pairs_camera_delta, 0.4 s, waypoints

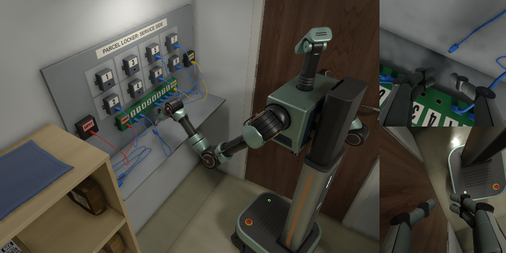R 669 151 1657, 25 84 48, -81 45 -38, 27, tips 0 -23 145, 12 22 147, -12 21 146. L -185 -45 1524, -47 24 85, -39 81 -44, 28, tips 0 23 146, 12 -22 147, -12 -22 147. Base. Camera 1849, -5 -78 -62

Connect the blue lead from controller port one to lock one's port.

R: position x=+0 y=+0 z=+0 rotation rx=+0.1 ry=+0.0 rz=+0.0 grip=-1 thumb thumb_x=+0 thumb_y=+0 thumb_z=+0 index index_x=+0 index_y=+0 index_z=+0 middle middle_x=+0 middle_y=+0 middle_z=+0 | L: position x=-17 y=+60 z=+51 rotation rx=-3.0 ry=-1.2 rz=+2.2 grip=-1 thumb thumb_x=+0 thumb_y=-1 thumb_z=+0 index index_x=+0 index_y=+0 index_z=+0 middle middle_x=+0 middle_y=-1 middle_z=+0
